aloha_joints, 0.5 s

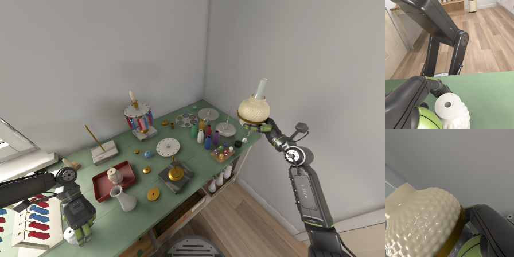R joints 8 27 6 110 -126 37 -116, 563 -252 292, 56 82 -11, 83 -56 0, 72, tips 15 5 124, 23 91 125, 6 93 125, -10 43 56, -22 41 51. L joints 59 80 -100 93 112 -83 -108, 186 438 43, -37 21 -91, 50 87 0, 75, tips 15 -2 125, 24 -92 125, 7 -92 125, -10 -40 66, -22 -39 60. Torso joints 451. Base. Head 1 43. Camera 106 2 666, 73 1 -68, 1 -100 0
[1.026, 1.390, -1.752, 1.620, 1.951, -1.452, -1.877, 0.78, 0.015, -0.002, 0.125, 0.024, -0.092, 0.125, 0.007, -0.092, 0.125, -0.010, -0.040, 0.066, -0.022, -0.039, 0.060, 0.142, 0.466, 0.113, 1.923, -2.199, 0.641, -2.018, 0.75, 0.015, 0.005, 0.124, 0.023, 0.091, 0.125, 0.006, 0.093, 0.125, -0.010, 0.043, 0.056, -0.022, 0.041, 0.051, 0.451, 0.000, 0.000, 0.000, 0.012, 0.750]

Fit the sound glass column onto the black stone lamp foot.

[1.027, 1.391, -1.752, 1.622, 1.951, -1.451, -1.878, 0.64, 0.015, -0.007, 0.125, 0.024, -0.083, 0.125, 0.007, -0.083, 0.125, -0.010, -0.040, 0.066, -0.021, -0.039, 0.060, 0.143, 0.467, 0.113, 1.926, -2.201, 0.643, -2.015, 0.59, 0.021, 0.061, 0.107, 0.020, 0.060, 0.122, 0.007, 0.062, 0.118, -0.011, 0.042, 0.057, -0.022, 0.041, 0.051, 0.452, 0.000, 0.000, 0.000, 0.011, 0.748]
